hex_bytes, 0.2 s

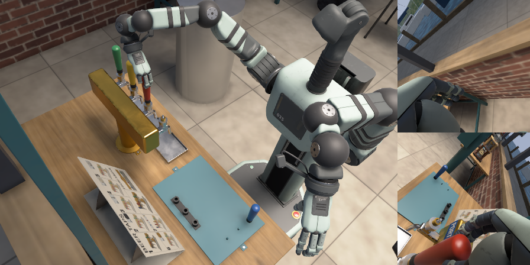R -136 859 830, 0 100 1, 47 1 -88, 27, tips 12 19 105, 21 59 106, 5 58 105, -8 34 55. L 270 696 245, -1 100 0, 8 0 100, 81, tips 13 10 103, 18 -89 104, 3 -89 105, -11 -90 102. Base. Camera 1237, 5 81 58, 100 -7 0

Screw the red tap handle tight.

80E7F07FF800800800DD080585D7EB7FC7E47FC8007DF7F58007FF7E27FA81A7F4800800800000800800800800800800800800800800800800800800800
